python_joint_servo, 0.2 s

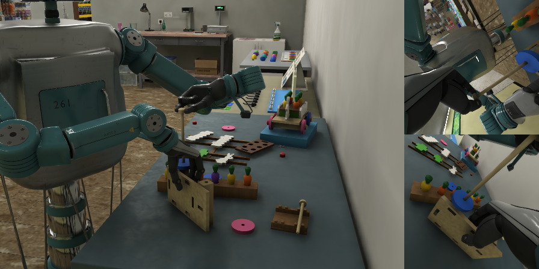R joints 65 7 -76 88 60 -60 -3, 427 117 948, 3 0 -100, 22 98 1, 19, tips 15 29 125, 24 63 125, 7 63 125. L joints 38 42 -18 98 135 -102 -149, 373 165 1129, 14 -97 -22, 99 14 1, 7, tips 15 -30 124, 16 -59 125, 6 -44 63. Torso joints 363. Base. Camera 1097 -558 1403, -64 70 -32, 74 67 0
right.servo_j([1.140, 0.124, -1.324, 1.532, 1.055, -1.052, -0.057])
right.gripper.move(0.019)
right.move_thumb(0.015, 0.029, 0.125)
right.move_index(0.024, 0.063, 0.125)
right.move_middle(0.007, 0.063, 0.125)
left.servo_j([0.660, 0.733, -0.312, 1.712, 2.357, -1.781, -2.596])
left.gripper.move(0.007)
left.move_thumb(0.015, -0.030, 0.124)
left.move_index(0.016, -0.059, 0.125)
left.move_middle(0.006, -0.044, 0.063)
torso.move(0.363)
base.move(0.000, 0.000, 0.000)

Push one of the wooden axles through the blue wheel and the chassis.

right.servo_j([1.142, 0.124, -1.324, 1.533, 1.054, -1.055, -0.055])
left.servo_j([0.648, 0.749, -0.312, 1.716, 2.375, -1.781, -2.636])
left.gripper.move(0.000)
left.move_thumb(0.016, -0.042, 0.121)
left.move_index(0.018, -0.048, 0.122)
